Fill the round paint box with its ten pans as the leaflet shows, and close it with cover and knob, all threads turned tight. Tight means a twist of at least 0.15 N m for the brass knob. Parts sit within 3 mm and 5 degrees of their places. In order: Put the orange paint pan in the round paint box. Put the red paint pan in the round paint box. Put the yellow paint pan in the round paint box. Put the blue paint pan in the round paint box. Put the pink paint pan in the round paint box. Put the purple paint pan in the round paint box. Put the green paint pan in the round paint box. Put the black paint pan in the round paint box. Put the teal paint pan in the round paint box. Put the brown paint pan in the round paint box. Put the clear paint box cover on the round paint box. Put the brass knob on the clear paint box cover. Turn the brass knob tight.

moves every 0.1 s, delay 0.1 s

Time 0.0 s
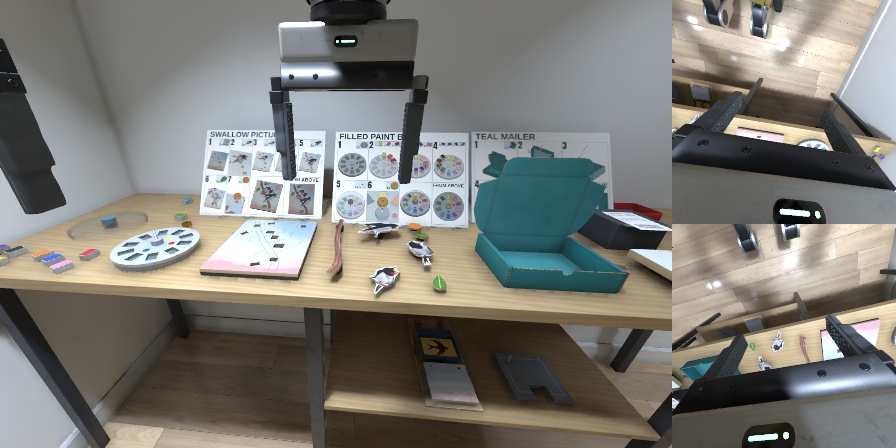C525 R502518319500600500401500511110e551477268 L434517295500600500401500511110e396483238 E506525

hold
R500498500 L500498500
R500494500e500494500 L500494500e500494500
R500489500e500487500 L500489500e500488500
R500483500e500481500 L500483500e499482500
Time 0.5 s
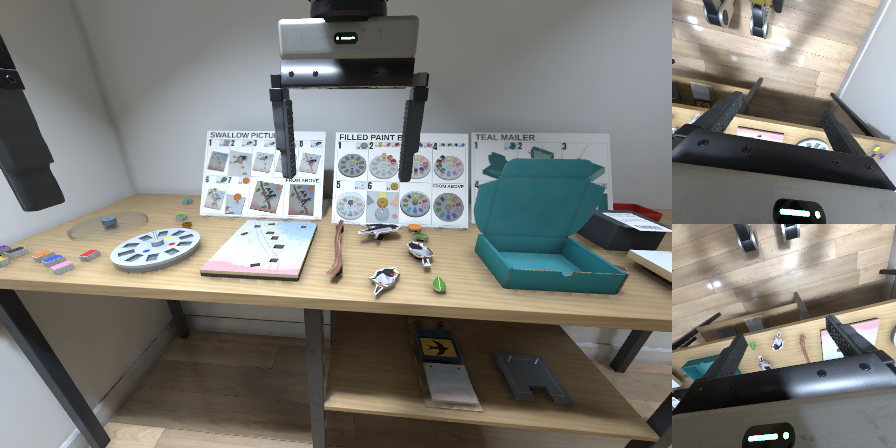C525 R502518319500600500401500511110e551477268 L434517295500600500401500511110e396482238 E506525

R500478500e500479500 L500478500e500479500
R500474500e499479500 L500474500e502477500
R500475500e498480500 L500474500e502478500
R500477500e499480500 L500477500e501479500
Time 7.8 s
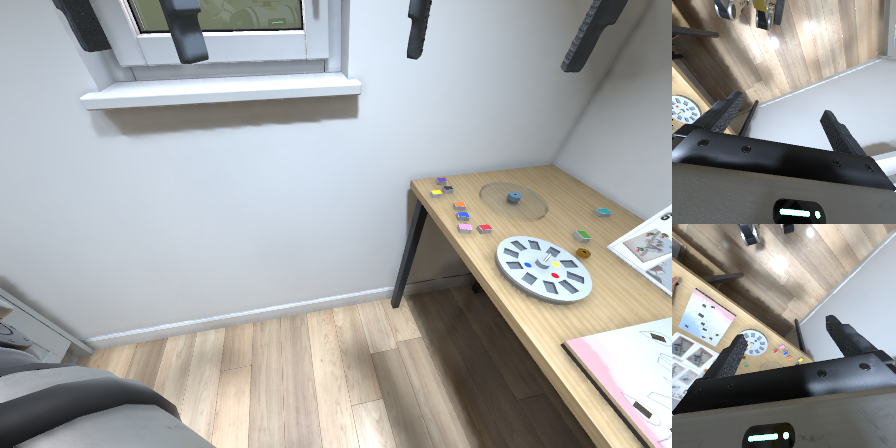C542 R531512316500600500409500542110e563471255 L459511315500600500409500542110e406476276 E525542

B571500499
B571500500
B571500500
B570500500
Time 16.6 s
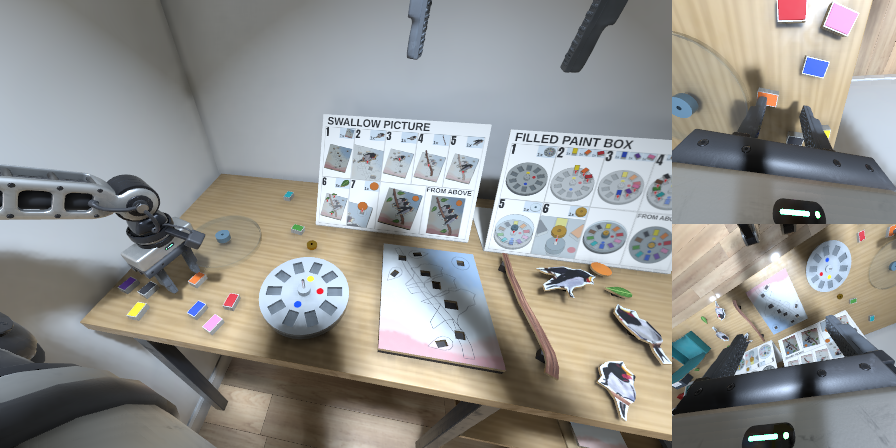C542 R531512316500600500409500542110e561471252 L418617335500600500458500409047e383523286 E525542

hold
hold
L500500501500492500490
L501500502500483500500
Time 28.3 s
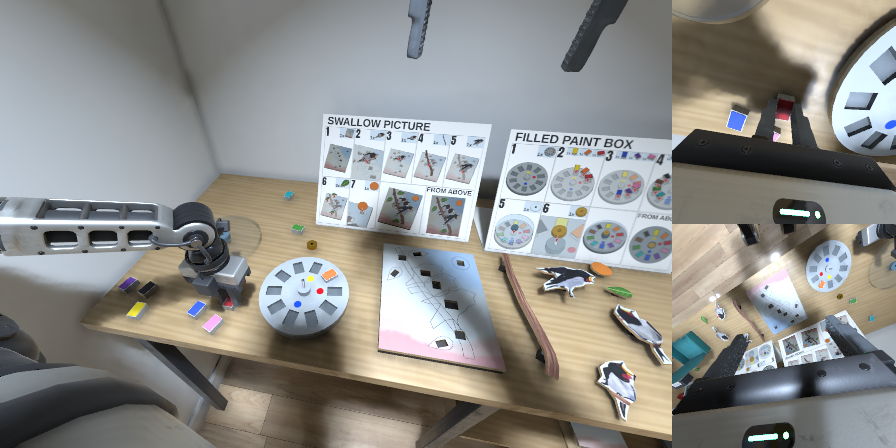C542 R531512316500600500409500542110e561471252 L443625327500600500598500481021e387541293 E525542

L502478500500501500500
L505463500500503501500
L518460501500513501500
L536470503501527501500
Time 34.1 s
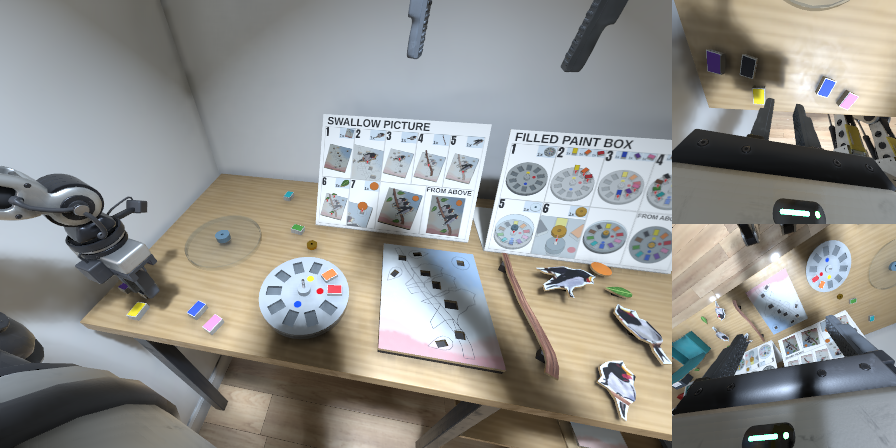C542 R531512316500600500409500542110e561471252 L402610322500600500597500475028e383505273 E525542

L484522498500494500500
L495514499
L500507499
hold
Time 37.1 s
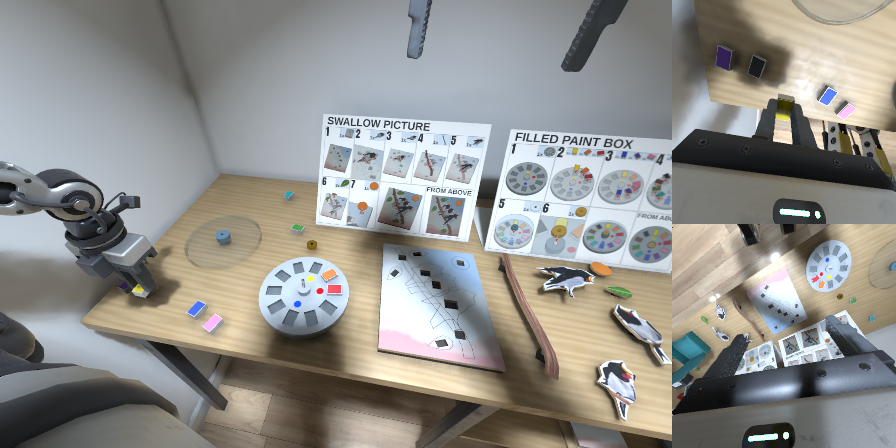C542 R531512316500600500409500542110e561471252 L412607326498600501598502478021e383510278 E525542

L558501516501502500500
L558500516501503500500
L558500516502503501500
L558501517502503501500
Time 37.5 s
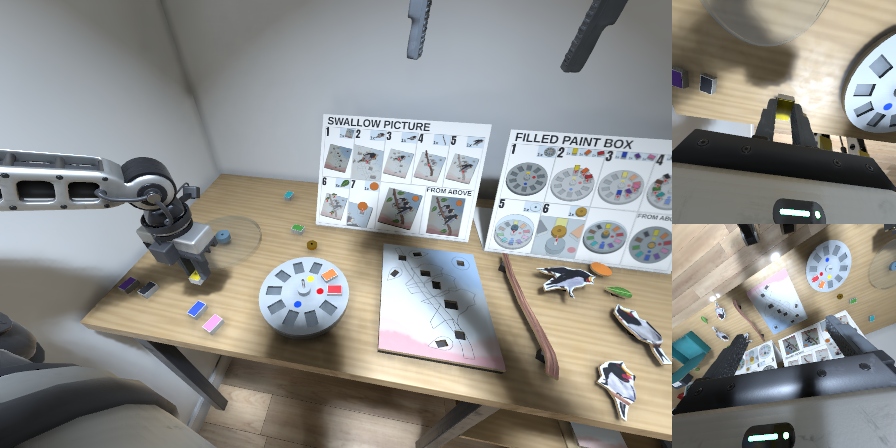C542 R531512316500600500409500542110e561471252 L437607333497600502597503475021e385534291 E525542

L558501517501503501500
L558500516501503501500e543555536
L559500515502503501500
L559501515502503501500
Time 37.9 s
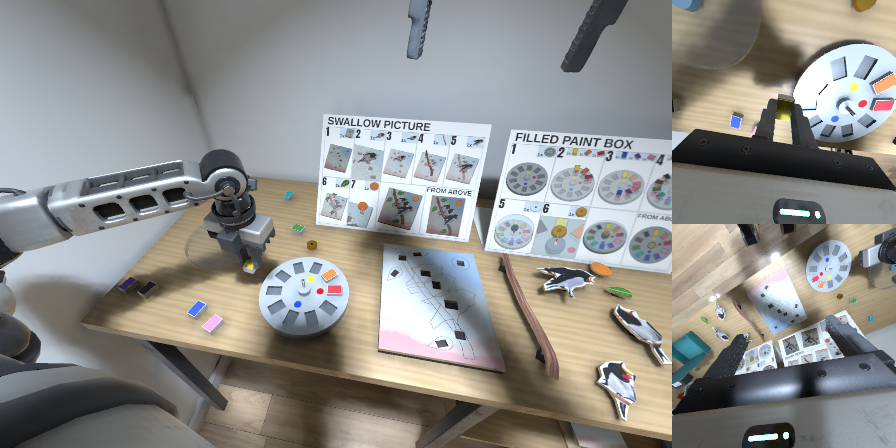C542 R531512316500600500409500542110e561471251 L461607340496600505596505471021e402558306 E525542

L558502516501503501500
L551508514501502501500
L538518510501502500500
L522522505
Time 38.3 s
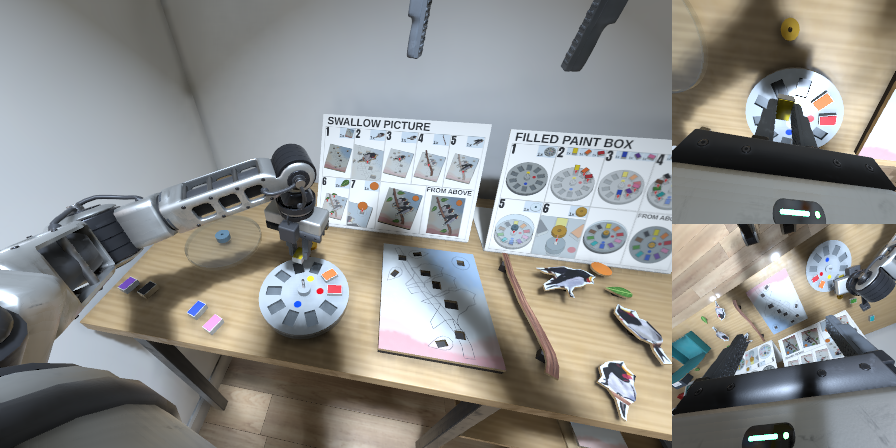C542 R531512316500600500409500542110e561471251 L484610347494600506594507468021e423567316 E525542

L509518502
L502511500501500500500
L500505500
hold
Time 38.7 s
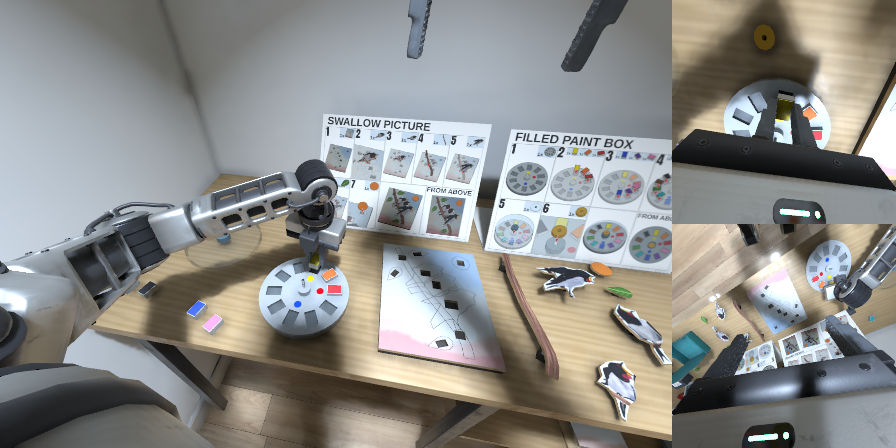C542 R531512316500600500409500542110e561471252 L488616348494600507594508467021e425569315 E525542

L499501500
hold
hold
hold
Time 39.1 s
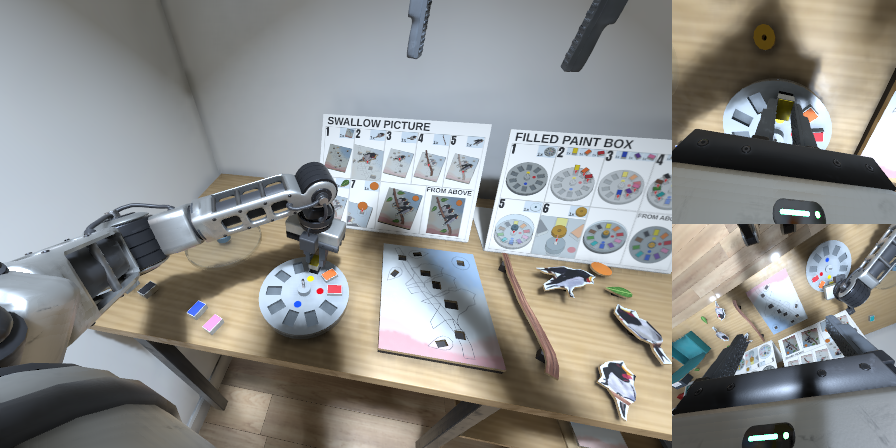C542 R531512316500600500409500542110e561471252 L488617348495600507594508467021e425569315 E525542

L499503500
L498507501500499500500
L498508501
L499507500
L501504498
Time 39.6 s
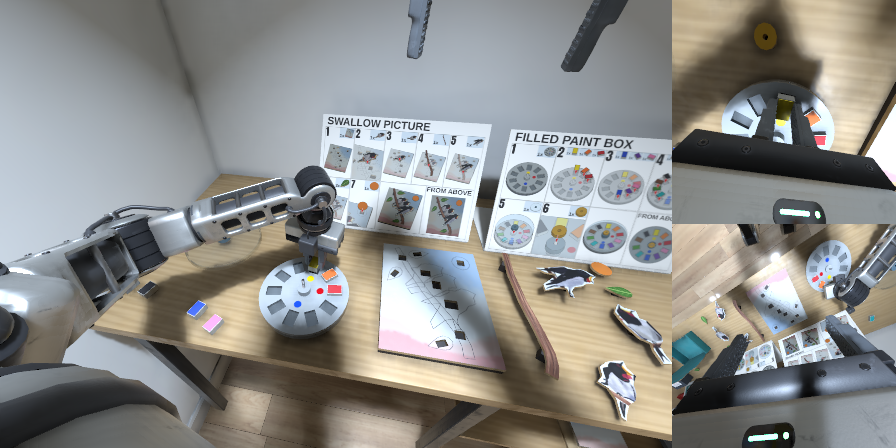C542 R531512316500600500409500542110e561471252 L487619348494600507594508468021e425570315 E525542

L502502496
L502503497497500498500
L501504499495500496500
L499504500495500496500
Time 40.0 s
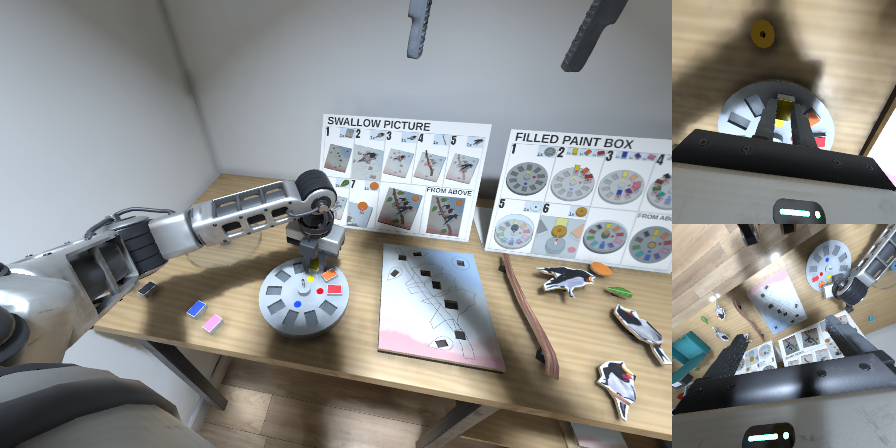C542 R531512316500600500409500542110e561471251 L488620347496600505595505468021e424570314 E525542

L499504500496500497500
hold
hold
L500501500499500500510
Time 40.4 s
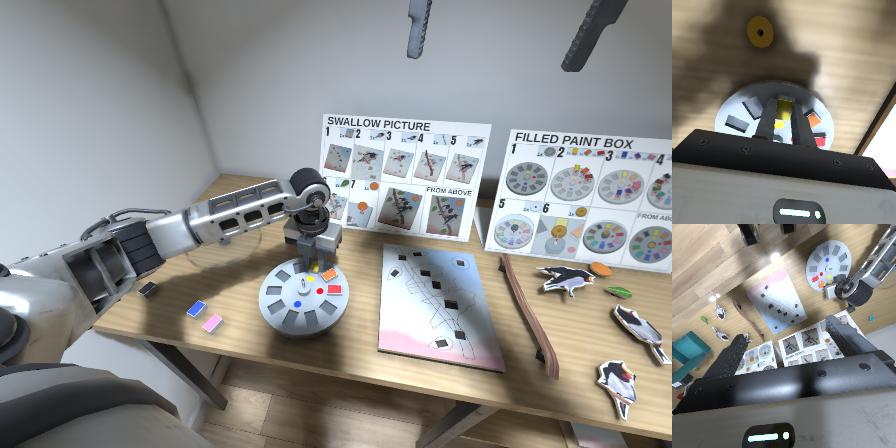C542 R531512316500600500409500542110e561471252 L488621348500600501595500468021e424570314 E525542

L500501500499500500507
hold
hold
L500498500
L500493500
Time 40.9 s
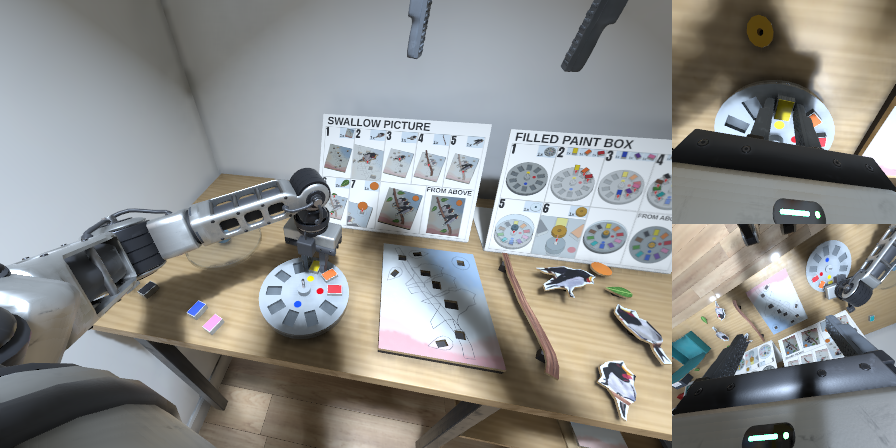C542 R531512316500600500409500542110e561471252 L488622348500600500595500468028e424570314 E525542

L498485500
L489474496
L478467491500501500500
L462476484500502500500
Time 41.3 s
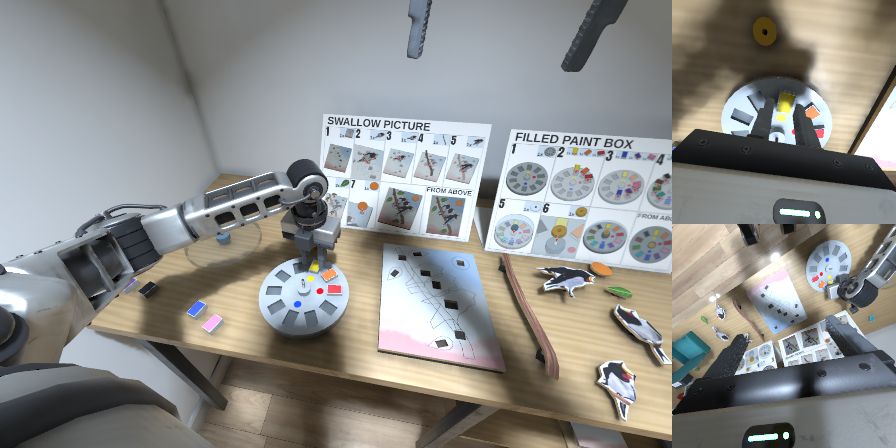C542 R531512316500600500409500542110e561471251 L484613346500600500595500468028e419566314 E525542

L448490479500503500500
L442498476499503500500
L441500476499503500500
L442500476500503500500
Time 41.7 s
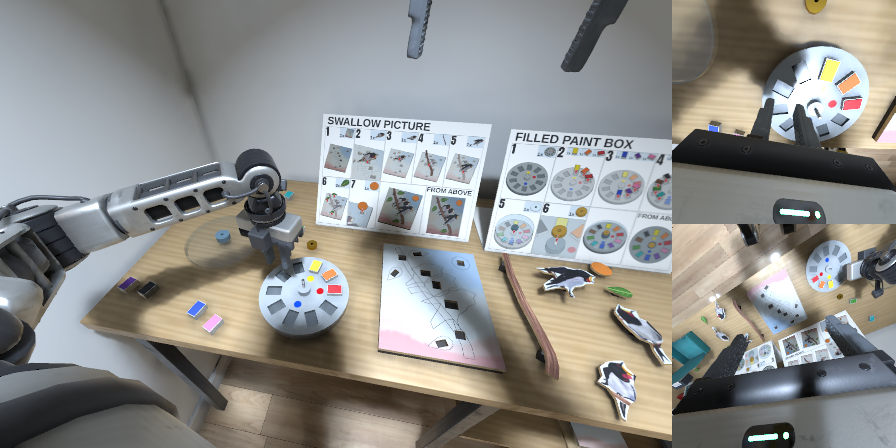C542 R531512316500600500409500542110e561471252 L463609337500600500593500464028e396553302 E525542

L442500476500503500500
L442501476499503500500
L443503477499503501500
L454512482500502501500
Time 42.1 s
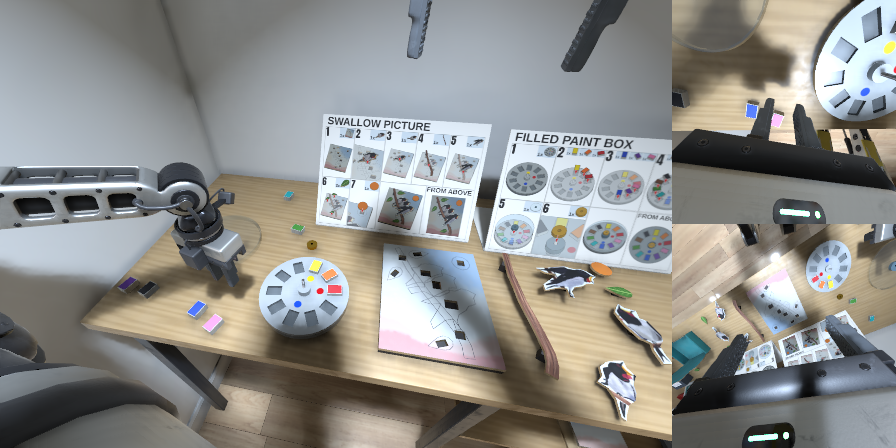C542 R531512316500600500409500542110e561471252 L438609327500600500591500460028e384523287 E525542

L469521488500501500500
L484521494
L494514498
L499507499
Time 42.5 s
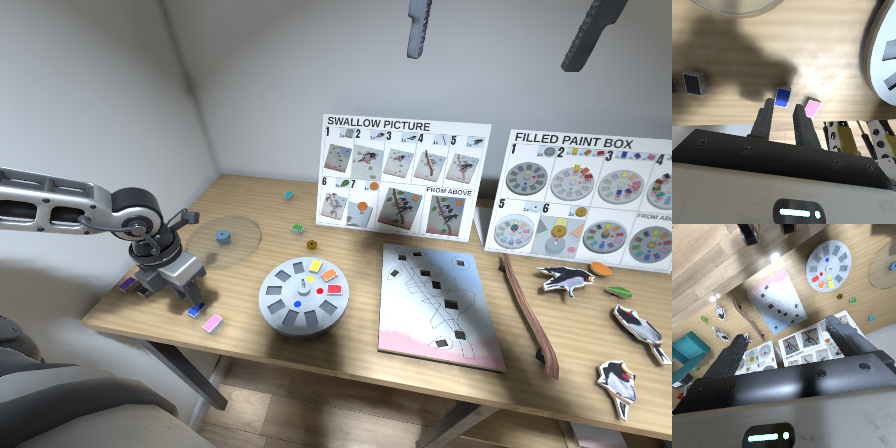C542 R531512316500600500409500542110e561471251 L427617322500600500591500458028e384518285 E525542

L500503500
hold
hold
hold
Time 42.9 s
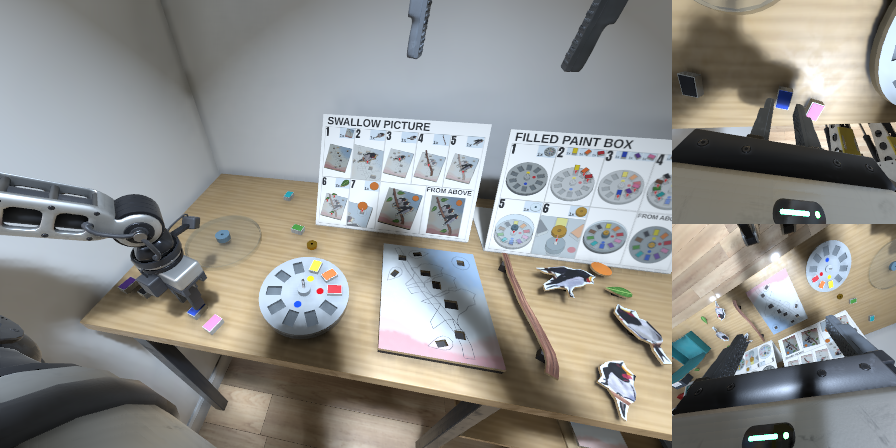C542 R531512316500600500409500542110e561471252 L427618322500600500591500458028e384519285 E525542

L500506501500500500506
L500512501500499500500
L500514500
L500513500
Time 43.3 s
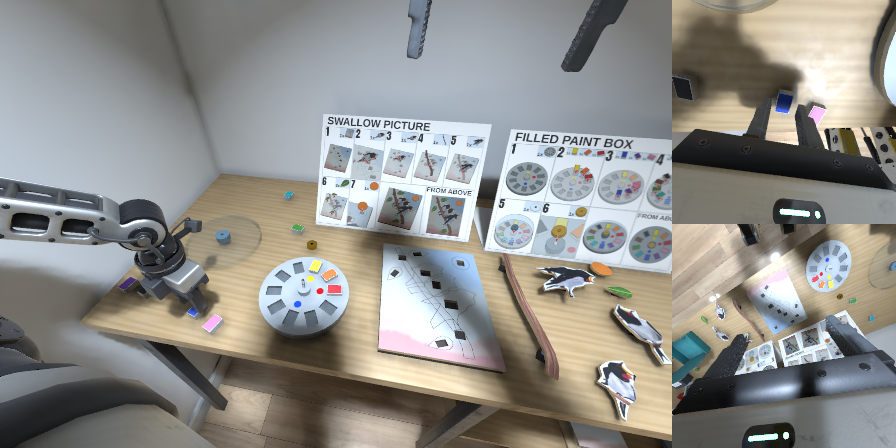C542 R531512316500600500409500542110e561471251 L427622322500600500591500459034e384522287 E525542

L500511500
L500508500
L500504500
hold
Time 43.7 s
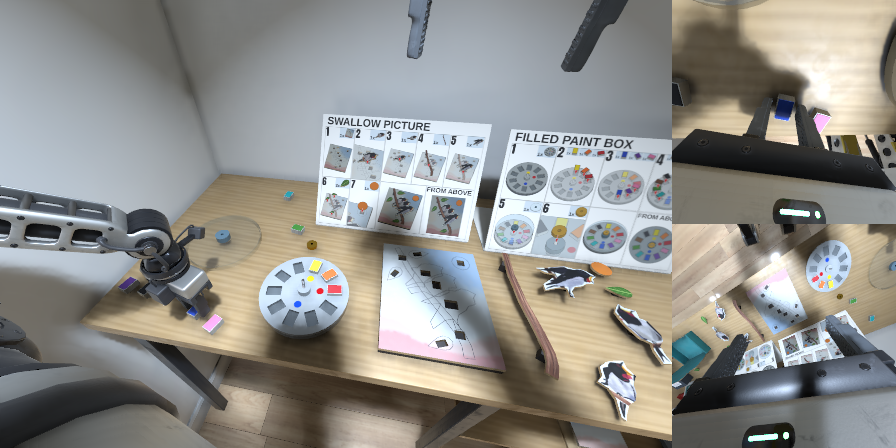C542 R531512316500600500409500542110e561471252 L427625322500600500591500459034e384524287 E525542

hold
L500500500500500500466
hold
hold
hold
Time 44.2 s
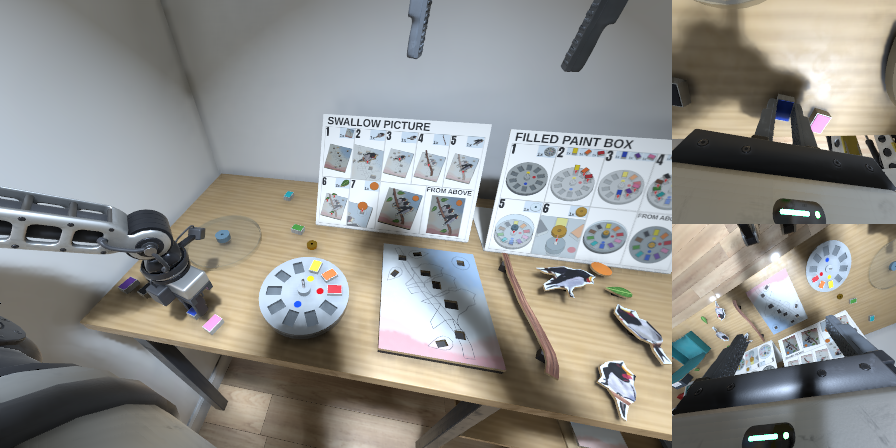C542 R531512316500600500409500542110e561471252 L427625322500600500591500459021e384525288 E525542

L500499500
L500493500
L501484500
L504469500
L511458499501499500500
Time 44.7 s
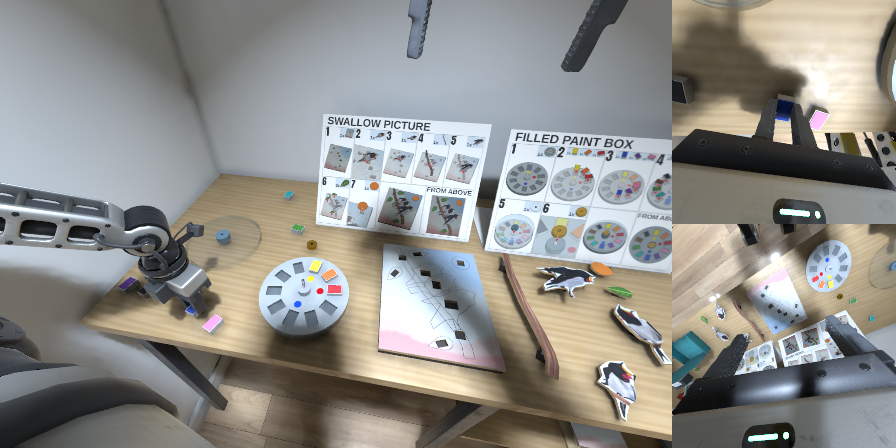C542 R531512316500600500409500542110e561471252 L427621322500600500591500459021e384520286 E525542

L531464496501498501500
L551478493502498501500
L561491493502498502500
L562498493502497502500e519583533
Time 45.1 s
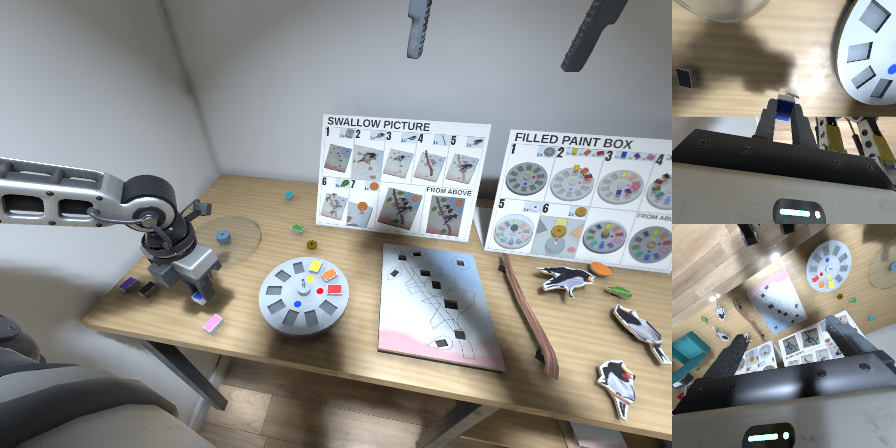C542 R531512316500600500409500542110e561471252 L443608321498600503592503461021e385531290 E525542

L563501493503496501500e536587535
L563502493503497501500e551577535
L553511493502497502500e550561526
L539521495502498502500e541543514
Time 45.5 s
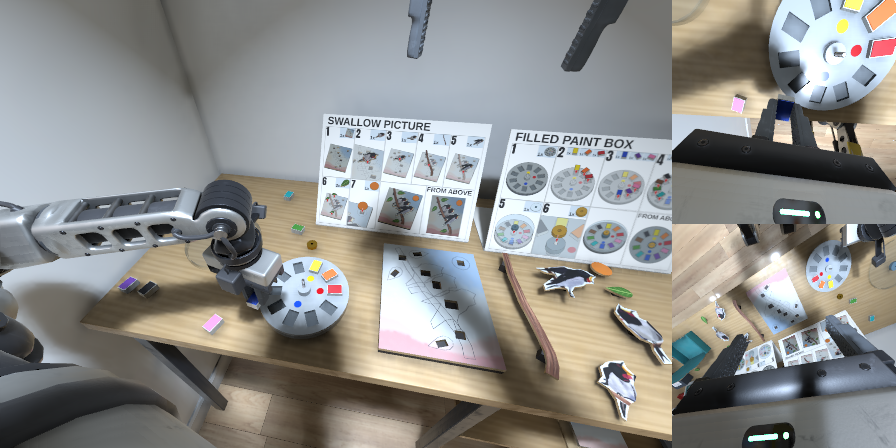C542 R531512316500600500409500542110e561471251 L469608318496600506594506466021e403563304 E525542

L522522496
L508516498
L501508500
L500504500
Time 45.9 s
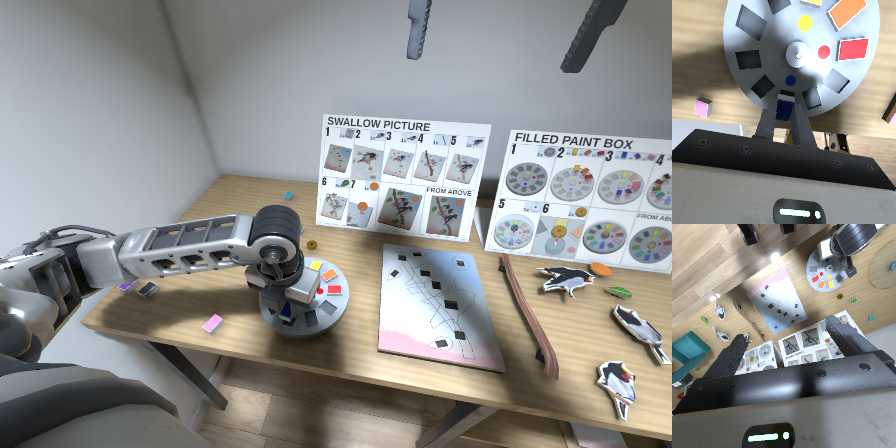C542 R531512316500600500409500542110e561471252 L477616317494600507594508467021e409570305 E525542

hold
hold
hold
L500503501500499500500
L500507501
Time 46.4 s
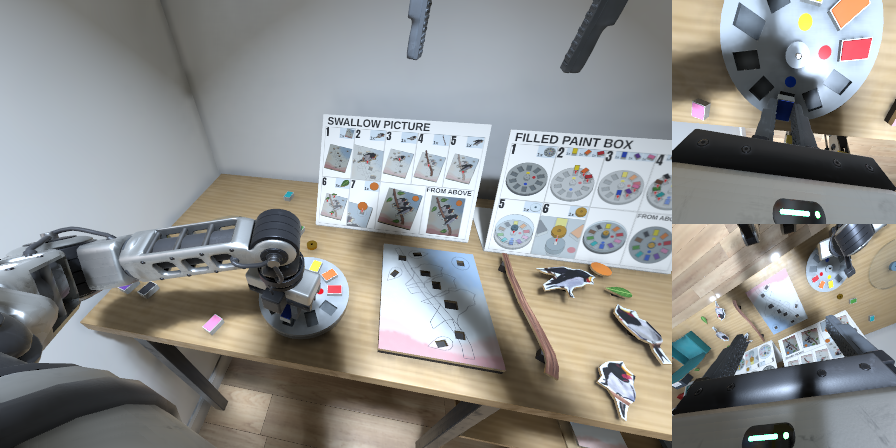C542 R531512316500600500409500542110e561471252 L477617317495600507594507467021e409570304 E525542

L501508501
L501507500
L501504498
L502502496500500499500
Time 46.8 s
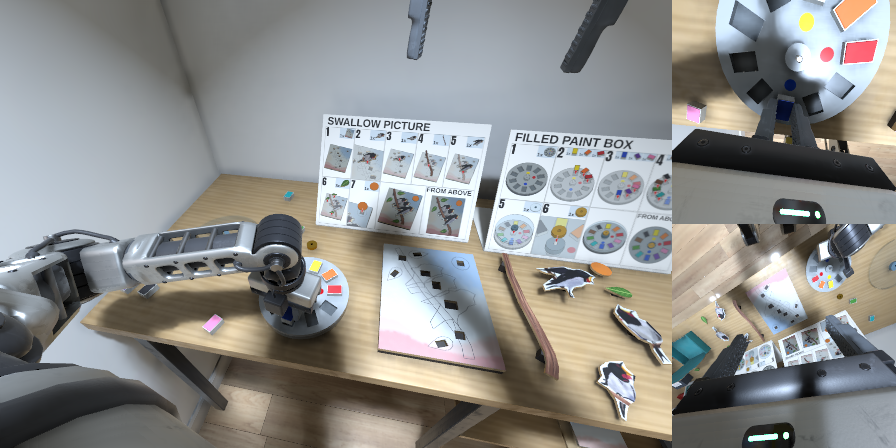C542 R531512316500600500409500542110e561471252 L477620317494600507594508468021e409571304 E525542

L501503497498500498500
L500503499495500497500
L500504500494500496500
L500504501496500496500
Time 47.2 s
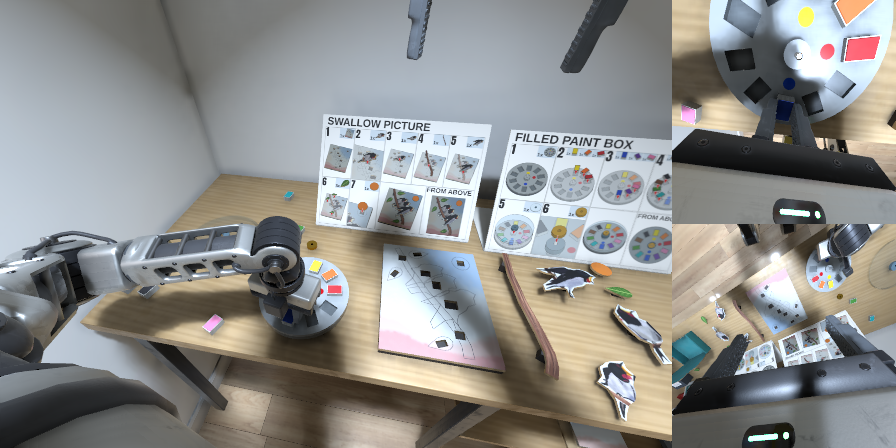C542 R531512316500600500409500542110e561471251 L477621316497600503595503468021e407570303 E525542

L500502501498500498500
hold
hold
L500500500500500500516
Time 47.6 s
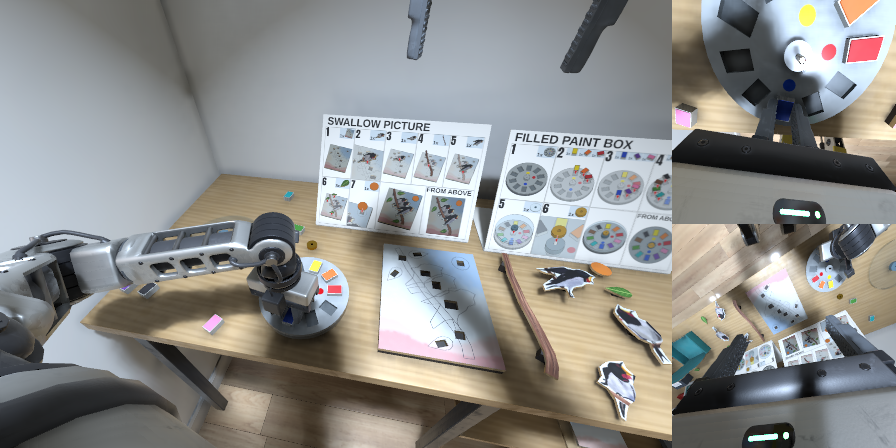C542 R531512316500600500409500542110e561471252 L477622317500600500595500468021e406570303 E525542

hold
hold
hold
L500497500
L500490500
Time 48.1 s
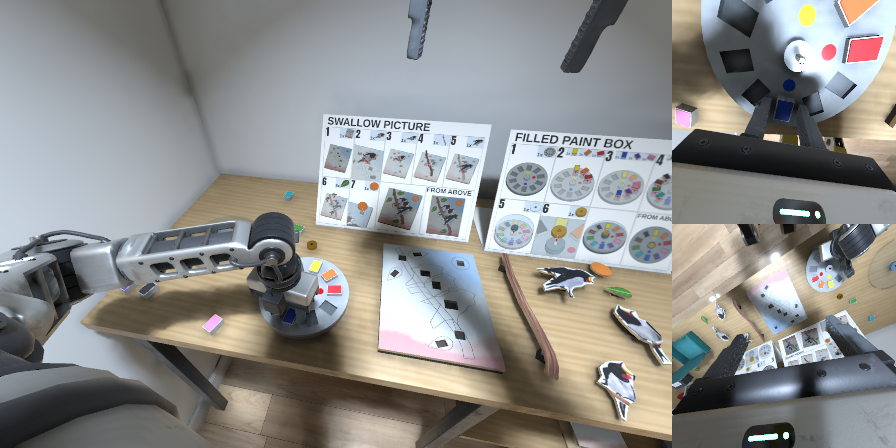C542 R531512316500600500409500542110e561471252 L477622317500600500595500468037e406570303 E525542

L494480500
L483469499500499500500
L467470498500498500500
L451482497500498500500
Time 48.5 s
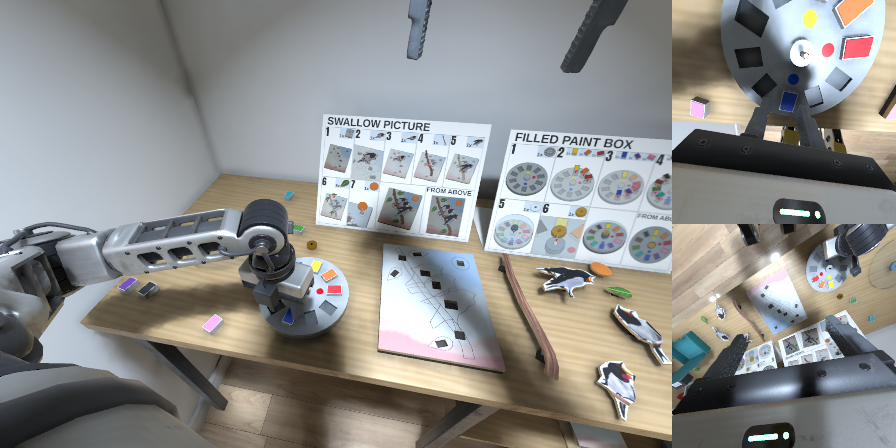C542 R531512316500600500409500542110e561471251 L473612316500600500595500469037e399561302 E525542

L441495496499498500500
L439500495499498500500
L446506496500498500500
L458517498500498500500
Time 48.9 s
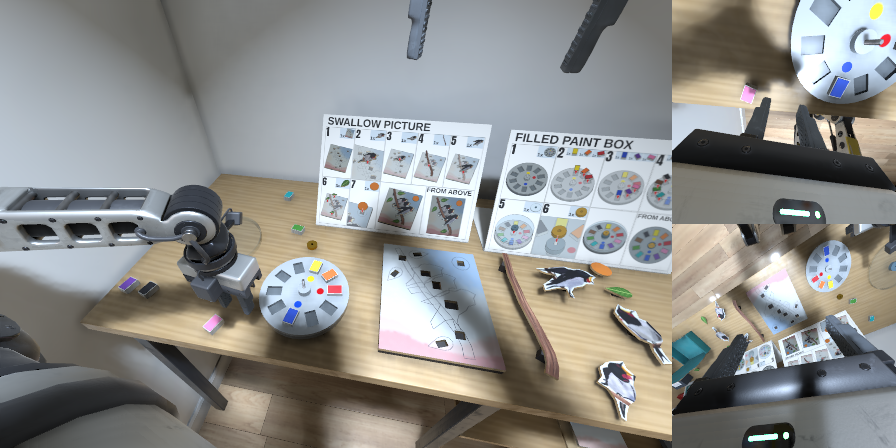C542 R531512316500600500409500542110e561471252 L448610314500600500596500471037e384527289 E525542

L473522499
L487519500
L496511500
L500505500
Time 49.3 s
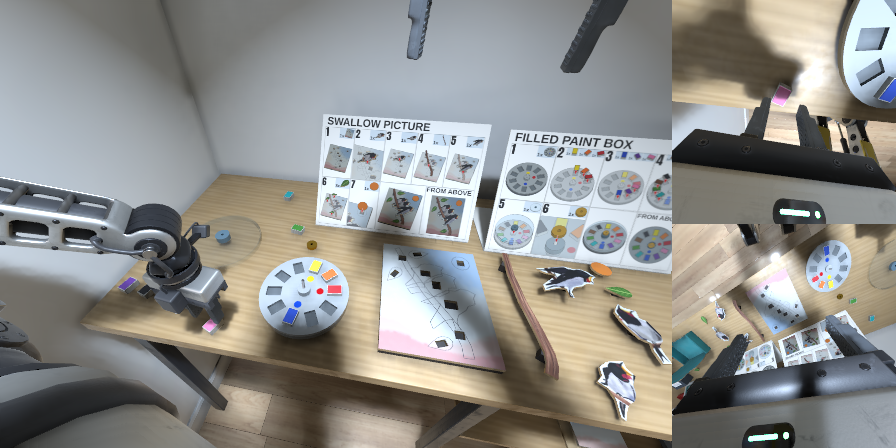C542 R531512316500600500409500542110e561471252 L439617314501600500596499473037e384523288 E525542

hold
hold
hold
L499502501500514500497
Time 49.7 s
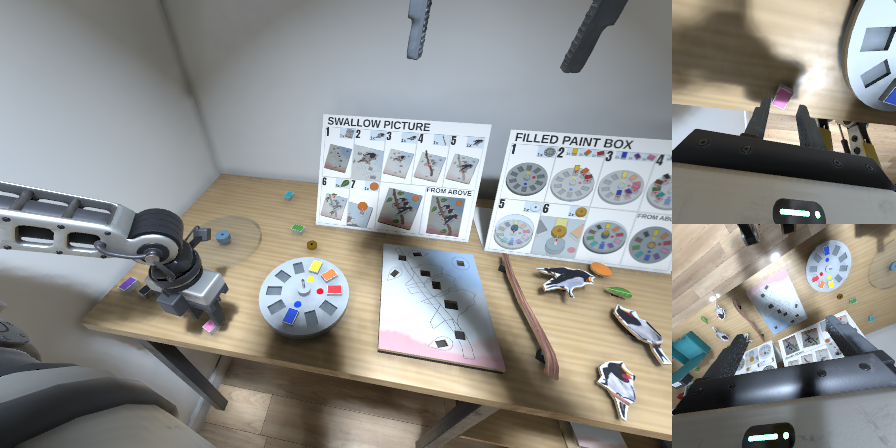C542 R531512316500600500409500542110e561471252 L439618314500600500596500473037e384523288 E525542

L498504502500526500500
L499511502500520500500
L500517501
L500517500500501500500
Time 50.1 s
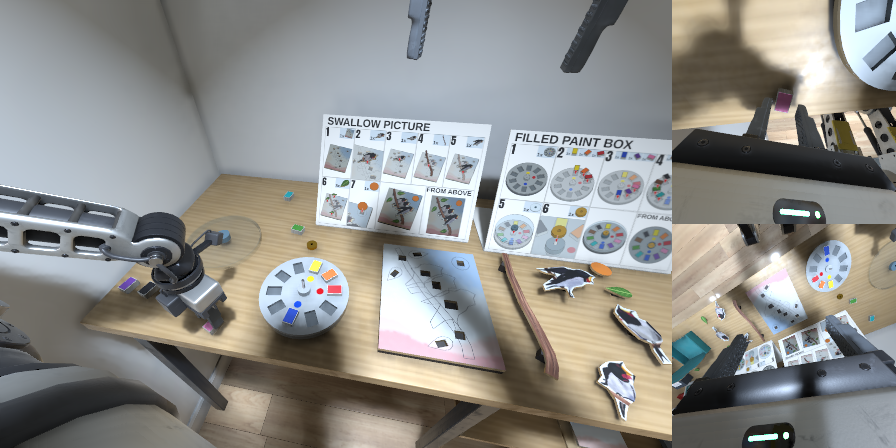C542 R531512316500600500409500542110e561471252 L438622314500600499586500450034e384527289 E525542

L499512500
L500506500
hold
hold
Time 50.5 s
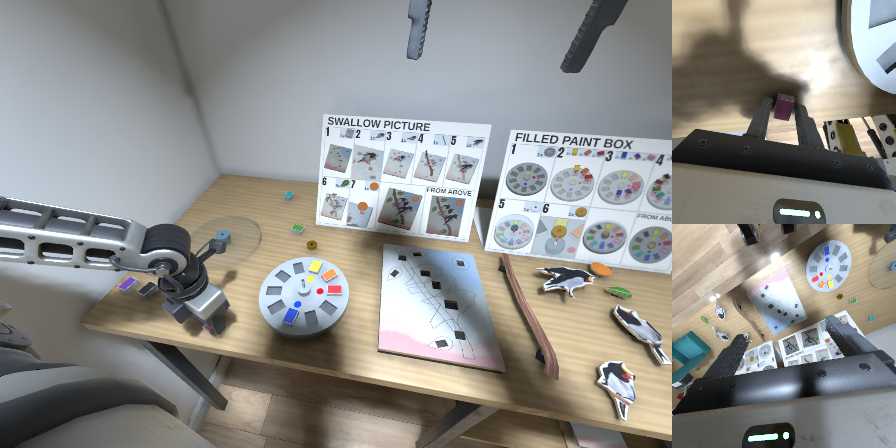C542 R531512316500600500409500542110e561471252 L438626314500600500586500450034e384530290 E525542

hold
L500500500501500500466
hold
hold
hold
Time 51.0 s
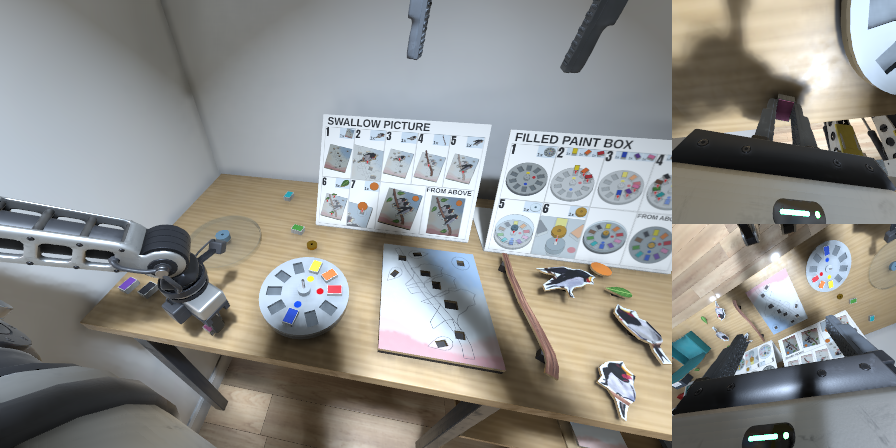C542 R531512316500600500409500542110e561471252 L438626314500600500586500450021e384529289 E525542

L500496500
L500490500
L502478501500502500500
L505464501500504500500
L515460502500513501500
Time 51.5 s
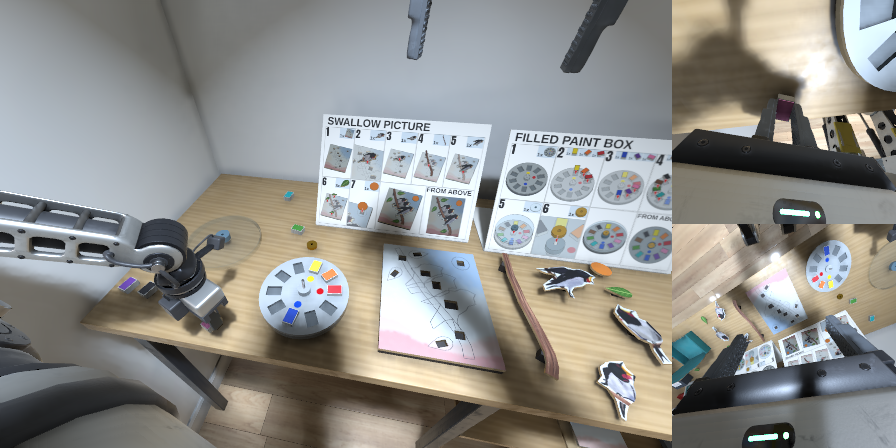C542 R531512316500600500409500542110e561471252 L439619315500600501585500448021e384522288 E525542

L531469504501527501500
L543483506501536500500
L547494507502539500500e515576521
L548499506502540500500e528574525
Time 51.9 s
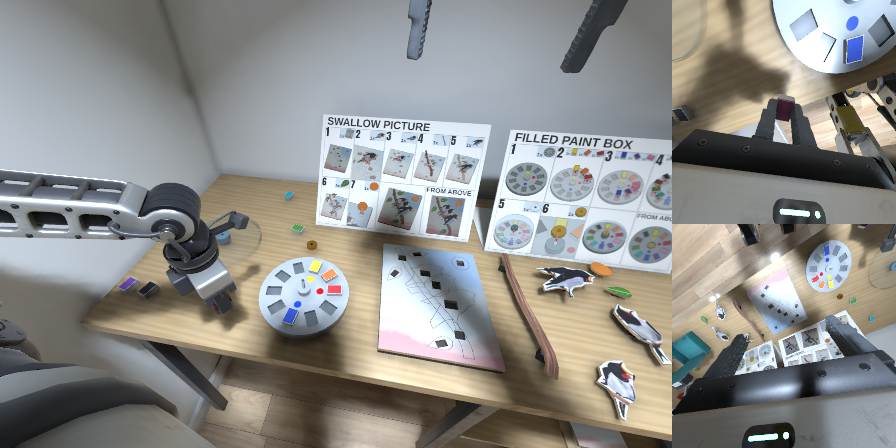C542 R531512316500600500409500542110e561471252 L452608316500600502558501419021e387541293 E525542

L549500506502540500500
L549500507502540499500
L549501506502540498500
L548501506502540498500
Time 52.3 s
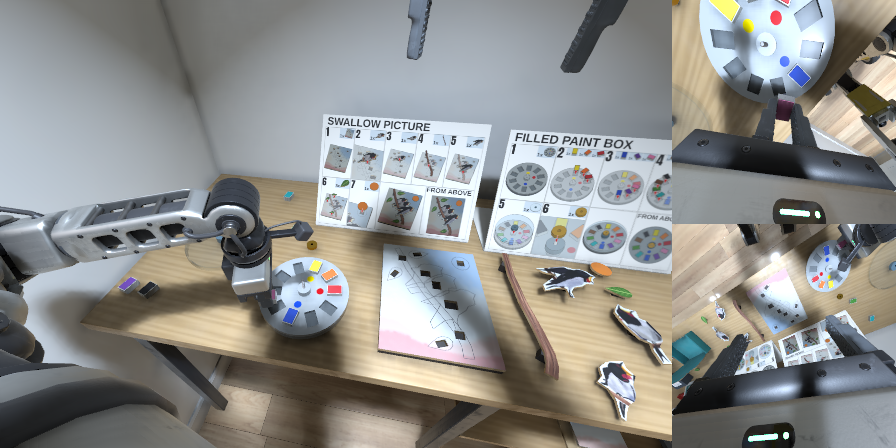C542 R531512316500600500409500542110e561471251 L473608319503600504503504400021e404564304 E525542

L548502506502540498500
L543508505501536498500
L534518504501528498500
L522521502501518499500
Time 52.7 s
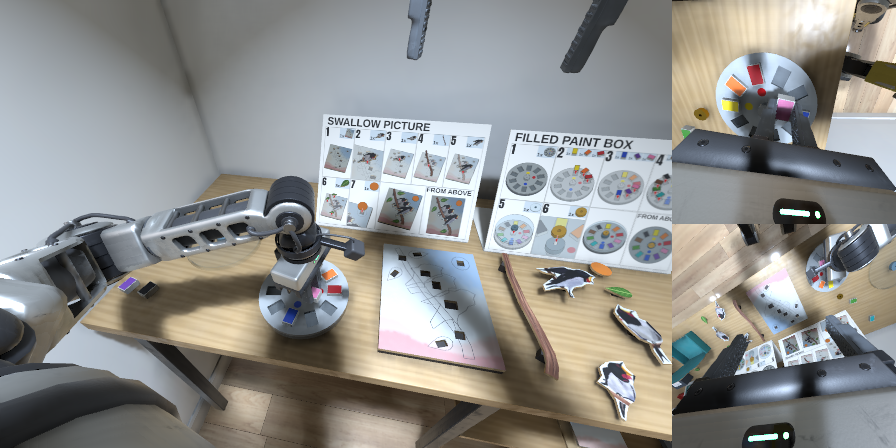C542 R531512316500600500409500542110e561471252 L492610322507600503450506414021e419571311 E525542

L509517501501508499500
L502510500
L499505500
L499502500
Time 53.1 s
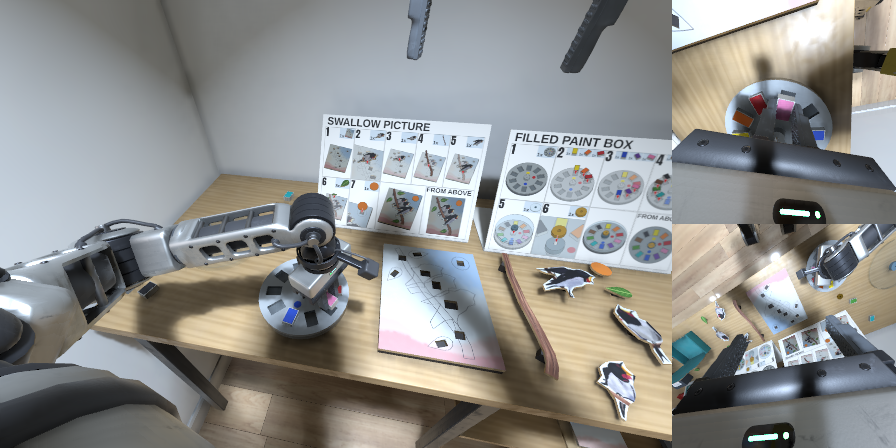C542 R531512316500600500409500542110e561471252 L496616322509600503441508420021e421572311 E525542

hold
hold
hold
L501504499
L501508498500501500500
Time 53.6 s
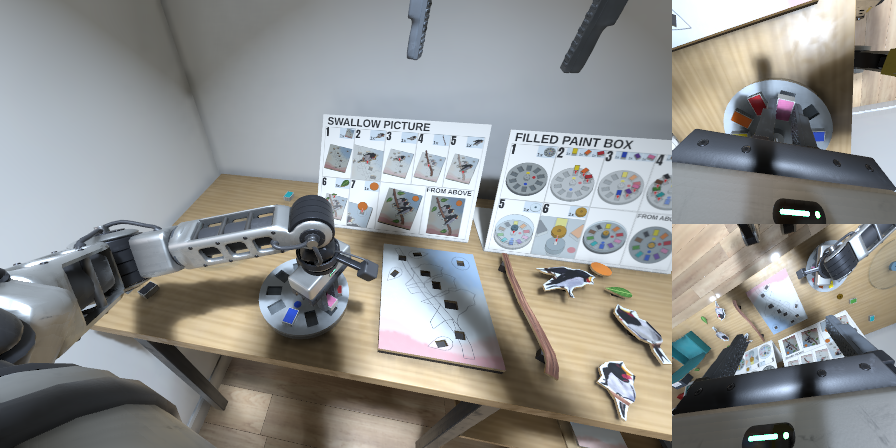C542 R531512316500600500409500542110e561471252 L496617322509600503441508420021e420573311 E525542

L501509499
L500506500
L498504499
L495502499500500501500
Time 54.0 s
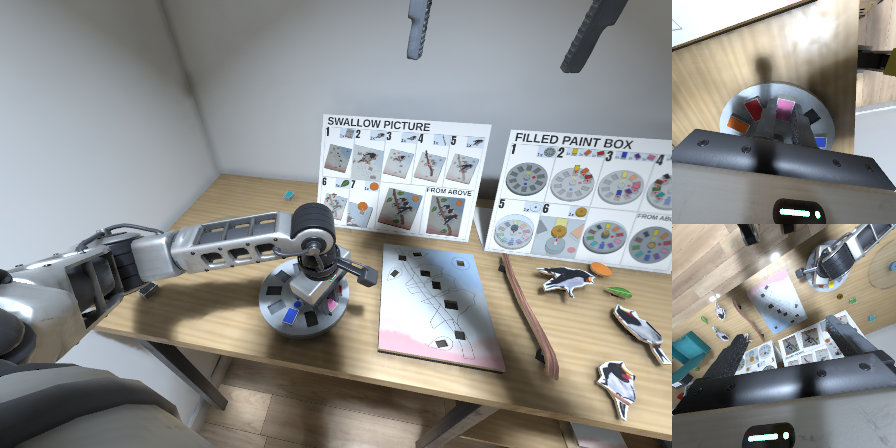C542 R531512316500600500409500542110e561471252 L496620322509600503440508420021e420573310 E525542

L497502500499500503500
L499504500498500506500
L500505500497500507500
L500504500498500505500
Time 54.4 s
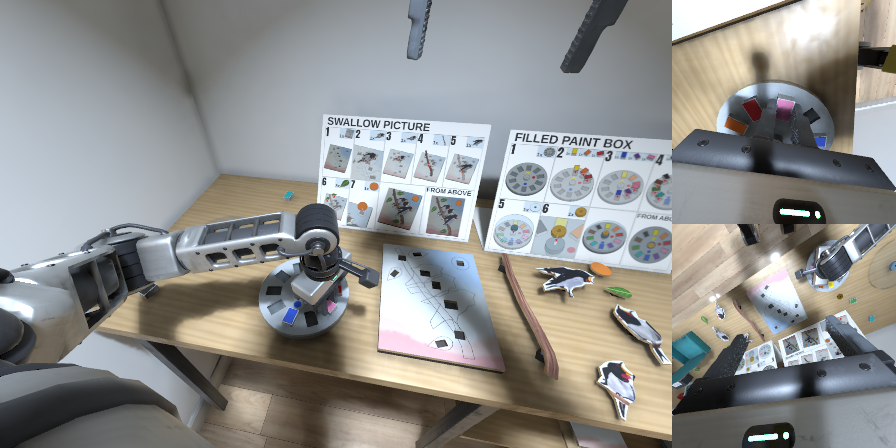C542 R531512316500600500409500542110e561471252 L496621322502600501440502420021e423574311 E525542

L500502500499500503500
hold
hold
L500501500500500500510
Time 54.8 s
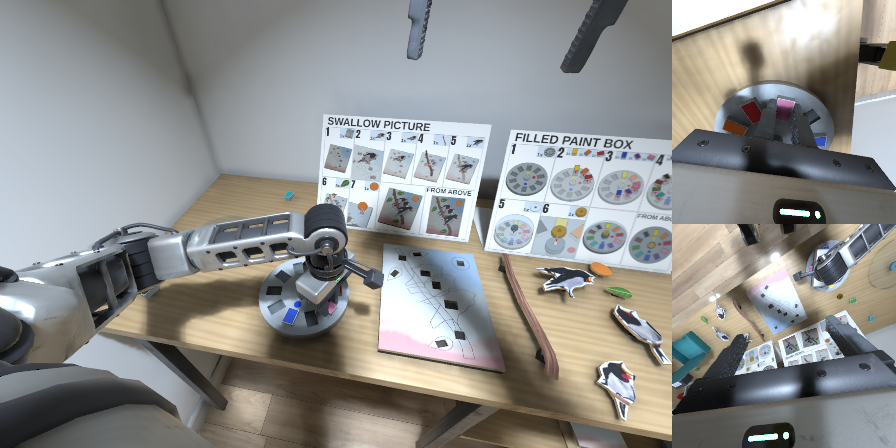C542 R531512316500600500409500542110e561471252 L496622322500600500440500420021e425574311 E525542

L500501500500500500507
L500500500
hold
L500498500
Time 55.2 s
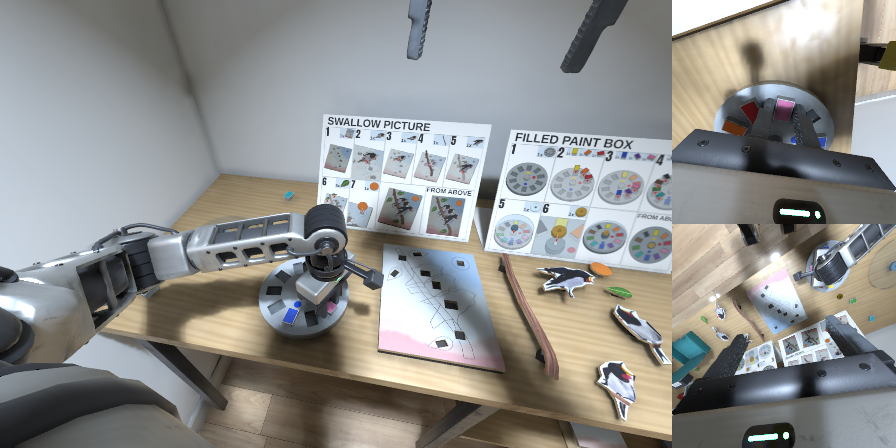C542 R531512316500600500409500542110e561471252 L496622322500600500440500420028e425574311 E525542

L500493500
L498486500
L490474502501499501500
L479467504e483477507
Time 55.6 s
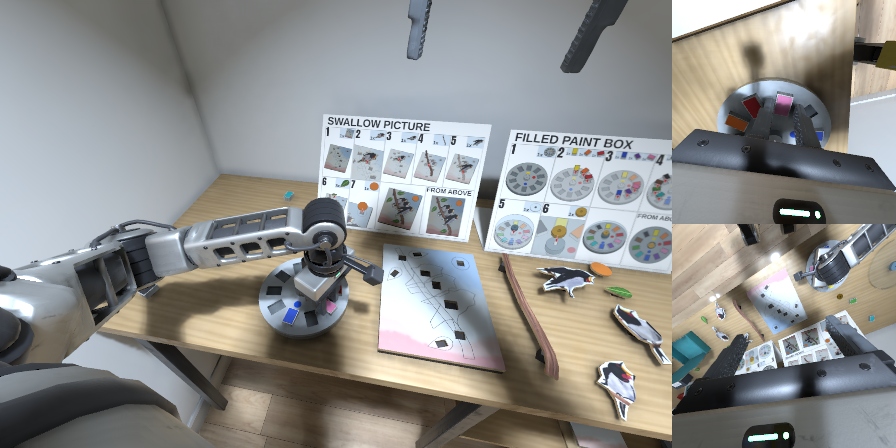C542 R531512316500600500409500542110e561471252 L494616322499600501440500420028e423572313 E525542

L462475506502498503500e467471501
L447489508503496504500
L440497509503496505500
L439499509503496505500
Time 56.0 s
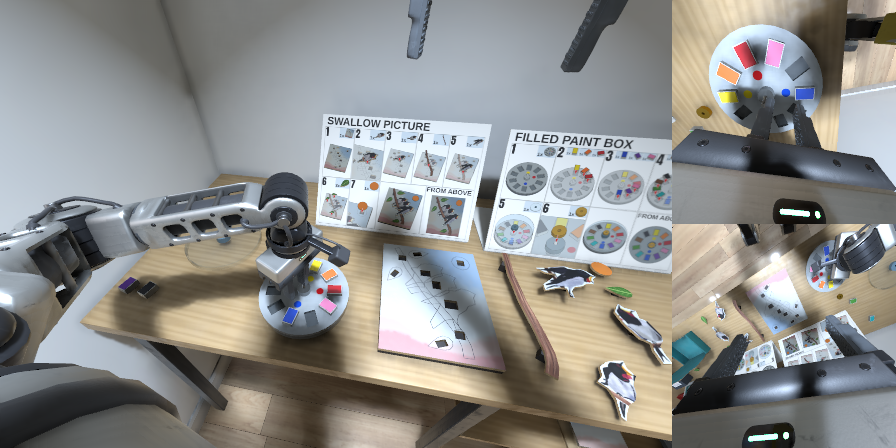C542 R531512316500600500409500542110e561471252 L474609325494600504444501417028e406559309 E525542

L439500509503496505500
L439500509503496506500
L439500509503496506500
L439500509503496505500
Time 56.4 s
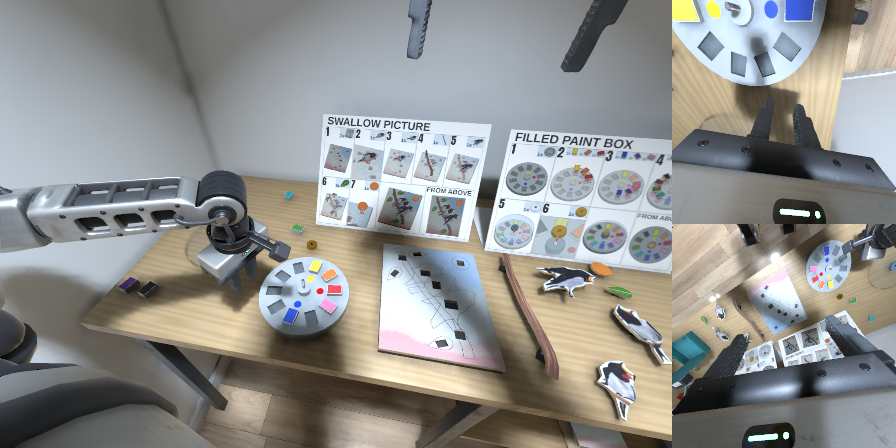C542 R531512316500600500409500542110e561471252 L448609329486599508449500414028e389543297 E525542

L439499509503496505500
L439499509502496505500
L439500509502496505500
L439500509503495506500
